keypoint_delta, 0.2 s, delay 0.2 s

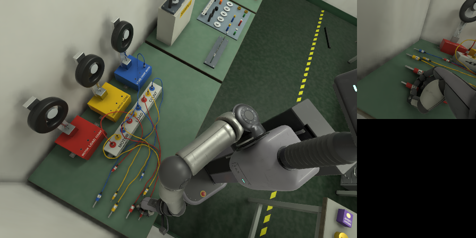R -14 893 -116, -28 85 -45, -85 0 53, 0, tips 15 29 90, 16 46 91, 5 37 58, -9 34 52. Base. Camera 891, 16 92 36, 99 -17 0

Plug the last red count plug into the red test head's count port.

R499477500500501502500501502t500504499i500496498m500500497r500501497 B500500500
